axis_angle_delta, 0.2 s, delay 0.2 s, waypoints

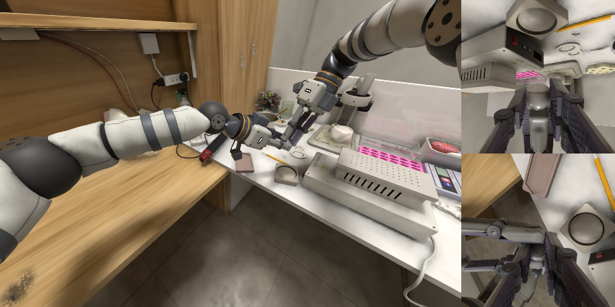R 506 -226 922, -12 45 -88, 23 -85 -47, 16. L 500 -204 905, 22 -84 -49, 97 26 -1, 26. Camera 147 -10 1156, 78 -10 -61, -12 -99 0

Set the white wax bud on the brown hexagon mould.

right position: -0.1 0.2 -0.4; rotation: 0.59 0.79 0.15 0.6; gripper: 0.9
left position: 0.1 -0.2 0.7; rotation: -0.88 -0.45 0.14 1.3; gripper: 2.2
